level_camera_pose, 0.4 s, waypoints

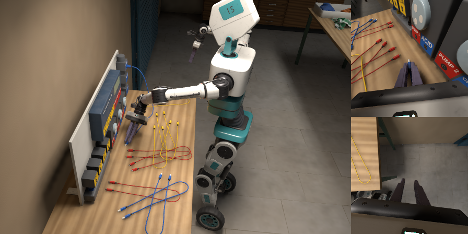R 179 1083 2197, -24 97 6, 26 0 97, 32. L -208 1254 1447, -31 67 -67, -91 0 41, 12. Base. Camera 1274, 3 59 80, 100 -6 0
R545771799476597506526500597032 L448813612469567433409500541012 B500500500

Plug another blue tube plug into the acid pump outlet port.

L449804614466574442413500550000
